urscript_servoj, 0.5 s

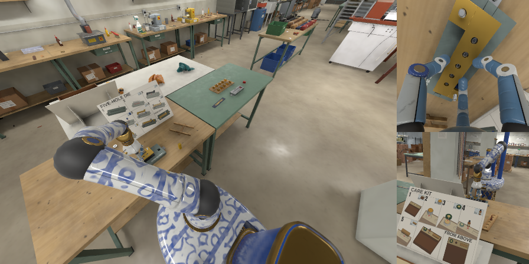R joints -41 52 -50 101 48 56 -31, 519 45 62, -6 2 -100, 100 0 -6, 42, tips 0 -33 151, 23 14 147, -23 14 146. Torso joints 590. Base. Camera -7 94 761, 44 -48 -76, -74 -68 0
servoj([-0.7095, 0.9004, -0.8811, 1.7631, 0.8426, 0.9796, -0.5398])
rq_move(179)
set_thumb([0.000, -0.033, 0.151])
set_index([0.023, 0.014, 0.147])
set_middle([-0.023, 0.014, 0.146])
set_torso([0.590])
set_base([0.000, 0.000, 0.0000])

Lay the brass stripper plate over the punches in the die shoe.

servoj([-0.7065, 0.9032, -0.8774, 1.7644, 0.8456, 0.9750, -0.5421])
rq_move(206)
set_thumb([0.000, -0.027, 0.150])
set_index([0.023, 0.014, 0.146])
set_middle([-0.023, 0.014, 0.147])
set_base([0.000, 0.000, 0.0001])
